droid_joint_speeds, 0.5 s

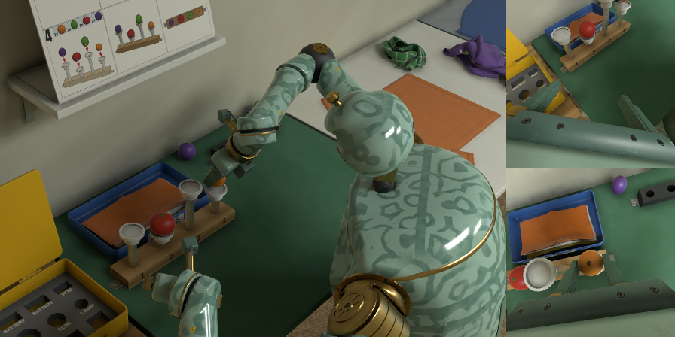R joints 122 50 -100 133 -148 116 71, 494 -233 134, 43 -23 -87, -47 -88 0, 43. L joints 60 55 -39 136 99 -80 7, 469 122 133, 34 -65 -68, -94 -22 -26, 110. Torso joints 186. Base. Camera 172 1055 1172, 15 -78 -60, -97 -24 7

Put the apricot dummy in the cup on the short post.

[-0.05, 0.00, -0.02, 0.01, -0.05, -0.02, 0.04, 0.65, 0.00, 0.00, 0.00, 0.00, 0.00, 0.00, 0.00, 0.00, 0.000, 0.000, 0.000, 0.000]
